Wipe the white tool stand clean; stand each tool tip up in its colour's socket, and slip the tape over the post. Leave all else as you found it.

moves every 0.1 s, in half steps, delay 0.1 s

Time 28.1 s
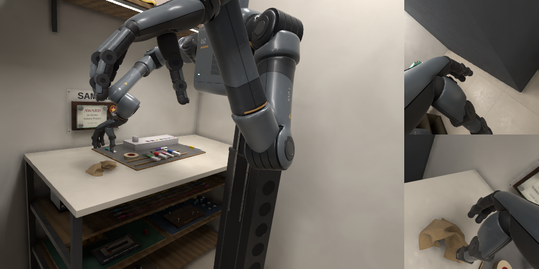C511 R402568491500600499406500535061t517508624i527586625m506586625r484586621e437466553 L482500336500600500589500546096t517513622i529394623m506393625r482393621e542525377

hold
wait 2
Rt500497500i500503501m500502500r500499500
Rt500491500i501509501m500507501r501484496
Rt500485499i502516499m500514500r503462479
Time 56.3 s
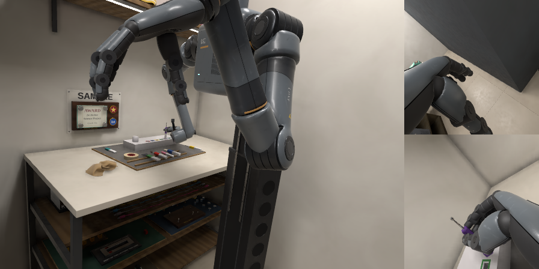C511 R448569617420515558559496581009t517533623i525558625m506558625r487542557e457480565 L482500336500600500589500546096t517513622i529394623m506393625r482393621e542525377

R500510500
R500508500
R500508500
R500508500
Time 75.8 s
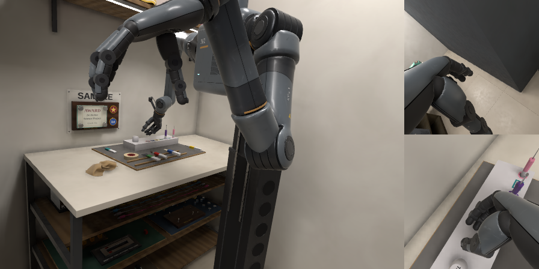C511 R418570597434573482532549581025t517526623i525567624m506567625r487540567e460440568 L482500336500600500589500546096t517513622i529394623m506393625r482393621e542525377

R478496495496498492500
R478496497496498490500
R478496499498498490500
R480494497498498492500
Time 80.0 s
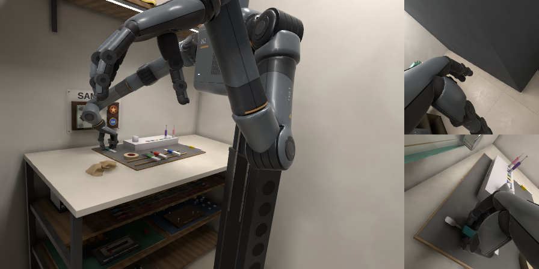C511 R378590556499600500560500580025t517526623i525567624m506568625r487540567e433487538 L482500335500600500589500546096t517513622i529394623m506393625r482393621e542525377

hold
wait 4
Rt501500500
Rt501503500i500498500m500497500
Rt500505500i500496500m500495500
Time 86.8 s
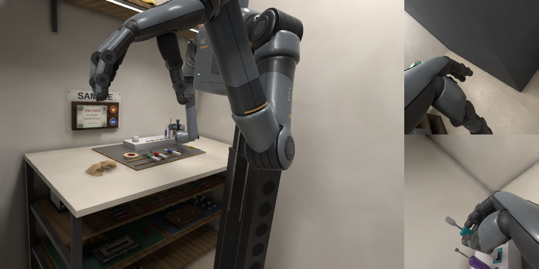C511 R455564624422501563563497578011t517532624i525560624m506558625r486543557e477481573 L482500336500600500589500546096t517513622i529394623m506393625r482393621e542525377

R500508500
R500508500
R500510500
R500510500
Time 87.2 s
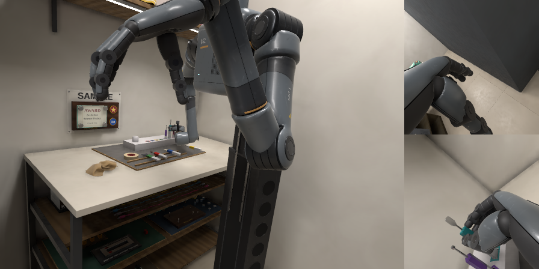C511 R455566624422501563563497578011t517532624i525560624m506558625r486543557e478483572 L482500336500600500589500546096t517513622i529394623m506393625r482393621e542525377

R500510500
R500512498
R500512498
R500510500
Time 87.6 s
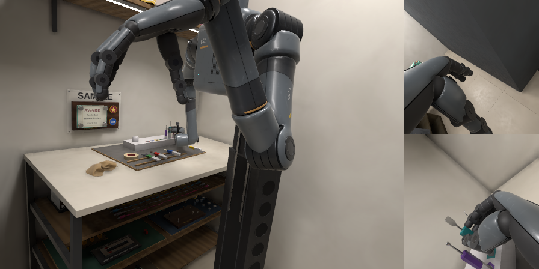C511 R455569624422501563563497578011t517532624i525560624m506558625r486543557e478486572 L482500336500600500589500546096t517513622i529394623m506393625r482393621e542525377

R500510500
R500510500
R500508500
R502508500
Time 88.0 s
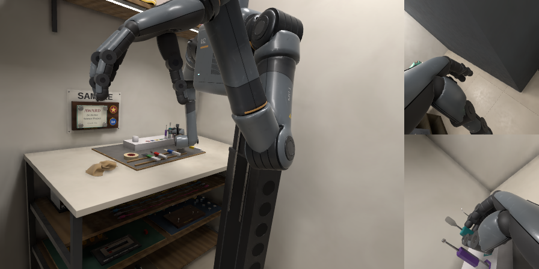C511 R455571624422501563563497578011t517532624i525560624m506558625r486543557e479488571 L482500336500600500589500546096t517513622i529394623m506393625r482393621e542525377

hold
hold
hold
Rt500507498i500498499m500495498
Rt501500500i500499500m500499500
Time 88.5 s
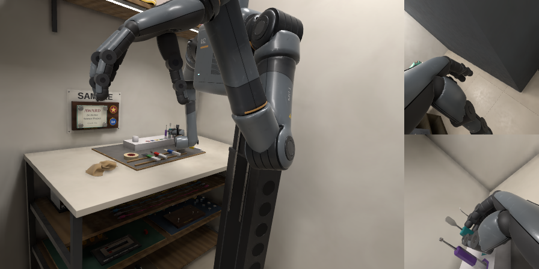C511 R455571624422501563563497578011t517532624i525560624m506558625r486543557e479489570 L482500336500600500589500546096t517513622i529394623m506393625r482393621e542525377

Rt500499500i500501500m500501500
Rt500499500i500502500m500502500
Rt500499500i500503500m500502500
Rt500498500i500503500m500503500
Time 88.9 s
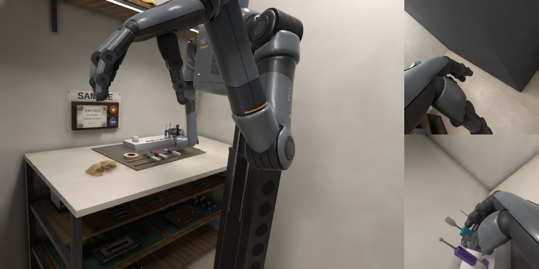C511 R455571624422501563563497578015t517529624i525561624m506560625r486543557e479489570 L482500336500600500589500546096t517513622i529394623m506393625r482393621e542525377

Rt500497500
Rt500499500m500503500r500499503
Ri500501500r500498506
Rt500501499r500498507
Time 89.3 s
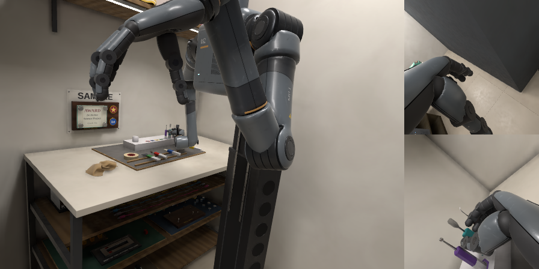C511 R455571624422501563563497578020t517527624i525564624m506564625r487542558e479489570 L482500336500600500589500546096t517513622i529394623m506393625r482393621e542525377

Ri500501500r500499506
Rr500500504
Rt500501500
hold
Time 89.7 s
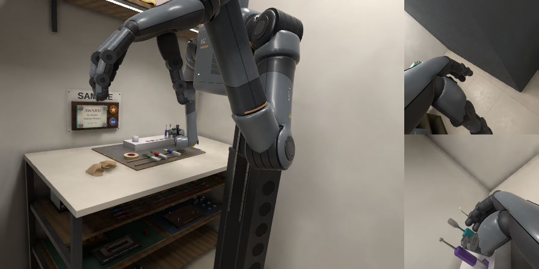C511 R455571624422501563563497578020t517528623i525565624m506564625r487540566e479489570 L482500336500600500589500546096t517513622i529394623m506393625r482393621e542525377

Rr500500501
hold
hold
R504500496
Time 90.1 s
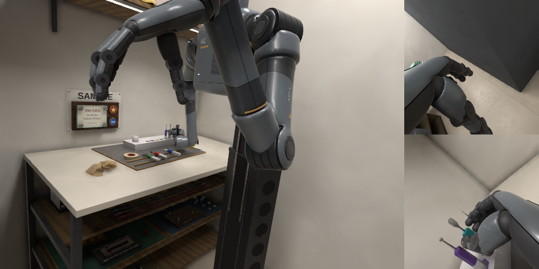C511 R455571624422501563563497578019t517529623i525565624m506564625r487541567e479489570 L482500336500600500589500546096t517513622i529394623m506393625r482393621e542525377

R511498489
R525492481498500498500
R537486476496500496500t500498500i500502500m500502500
R545484480487496489500
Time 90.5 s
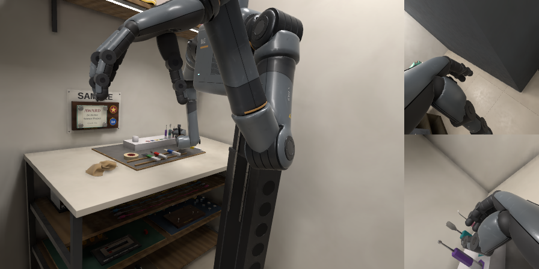C511 R459570621422502563563497578019t517529623i525565624m506564625r487541567e480488571 L482500336500600500589500546096t517513622i529394623m506393625r482393621e542525377

R548486490477494481500
R548490500464492470500
R544496508456490460500
R543496512450490454500
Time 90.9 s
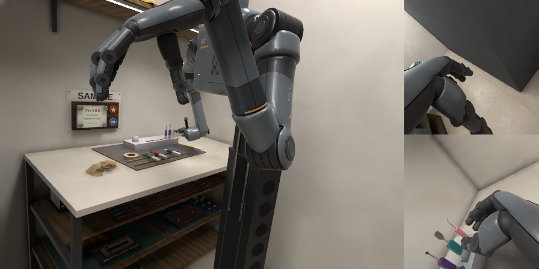C511 R469569619422528556559503581023t517527624i525567625m506566625r487541567e479475575 L482500336500600500589500546096t517513622i529394623m506393625r482393621e542525377

R539496512448492452500
R537492512450494450500
R537492512449494448500
R533492510449494446500
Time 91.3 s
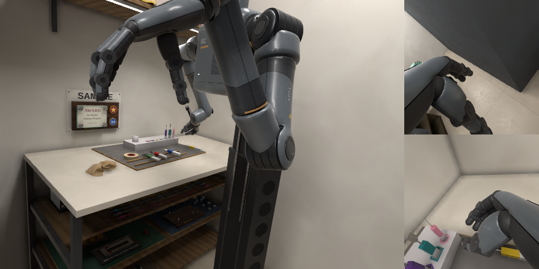C511 R478569621437570533557514581023t517527624i525567625m506566625r487541567e471454575 L482500336500600500589500546096t517513622i529394623m506393625r482393621e542525377

R533492510453496446500
R528490505464496450500
R524492499472496453500
R522494495476496455500
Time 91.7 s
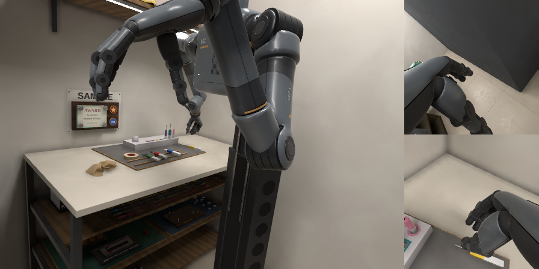C511 R486568621468595505560516578023t517527624i525567625m506566625r487541567e465441571 L482500336500600500589500546096t517513622i529394623m506393625r482393621e542525377

R522494493480494451500
R521500489483492449500
R513514483490492458500
R503526488499494472500
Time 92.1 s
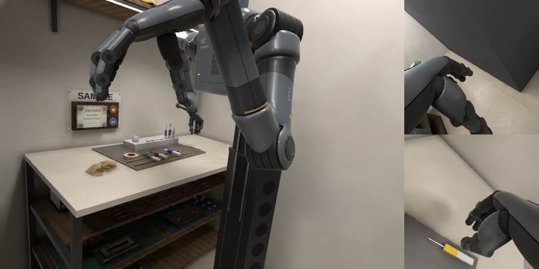C511 R492568618503600491561505579023t517527624i525567625m506566625r487541567e463438569 L482500336500600500589500546096t517513622i529394623m506393625r482393621e542525377

R496528494
R494524496
R496512496500498500500
R498504498
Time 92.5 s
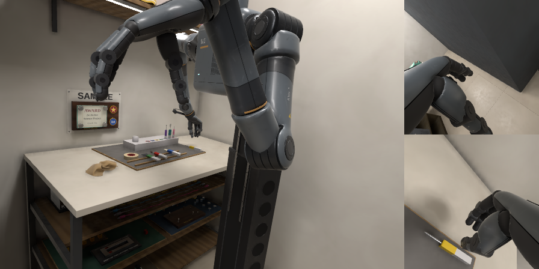C511 R493573616512599491559500580023t517527624i525567625m506566625r487541567e463443570 L482500336500600500589500546096t517513622i529394623m506393625r482393621e542525377

R498500500500500500500
hold
hold
R498510496
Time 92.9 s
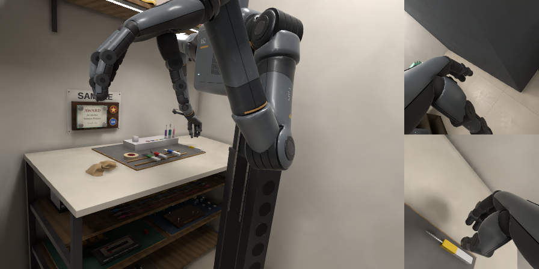C511 R492573616512599491559500581023t517527624i525567625m506566625r487541567e464443571 L482500336500600500589500546096t517513622i529394623m506393625r482393621e542525377

R496522492
R491536486
R491546482
R491544486
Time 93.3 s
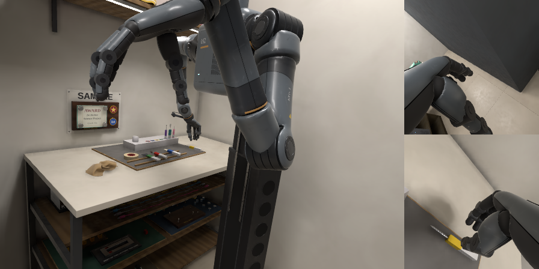C511 R491579614512599491559500581023t517527624i525567625m506566625r487541567e464446572 L482500336500600500589500546096t517513622i529394623m506393625r482393621e542525377

R496538492
R496532498
R500526500
R500518500
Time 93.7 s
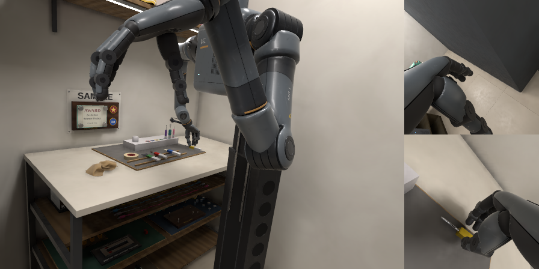C511 R490587613512599491559500581023t517527624i525567625m506566625r487541567e466454573 L482500336500600500589500546096t517513622i529394623m506393625r482393621e542525377

R500512500
R500506500
hold
hold
